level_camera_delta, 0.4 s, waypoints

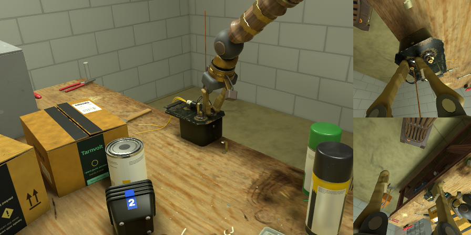R 368 89 1035, 0 100 0, -37 0 -93, 100. L 79 369 852, -18 93 32, -87 0 -49, 15. Camera 468, -3 42 91, 100 6 0

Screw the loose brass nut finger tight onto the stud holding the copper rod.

R500500500500500500500 L502500501499491500500
